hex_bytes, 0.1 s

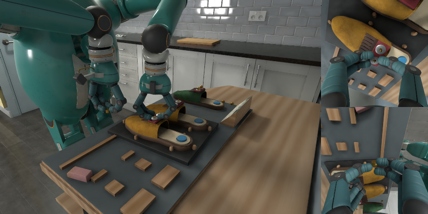R -147 259 519, 1 100 1, -84 1 55, 4, tips 0 -13 130, 12 11 131, -12 6 130. L -19 299 551, -3 100 5, 99 4 -17, 11, tips 0 16 130, 12 -9 129, -12 -15 131. Base. Camera 1192, 0 43 90, 100 0 0

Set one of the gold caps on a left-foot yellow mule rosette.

800800800800800800FFF800800800800800800800800800800800800800800800F0580082080A8008008008007D781B800800800
